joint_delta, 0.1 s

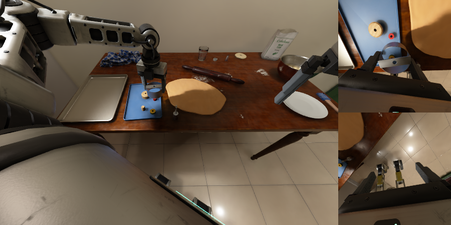R joints 116 41 -92 110 -66 98 -110, 378 -141 1053, 0 0 -100, 0 -100 0, 110. L joints 106 62 -114 105 -85 79 -124, 429 307 881, 0 0 -100, 27 -96 0, 77. Torso joints 357. Head 30 52. Camera 105 38 1224, 53 31 -78, 51 -86 0

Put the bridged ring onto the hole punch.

R501500500499501501500500 L524444496545519496533490 E499500
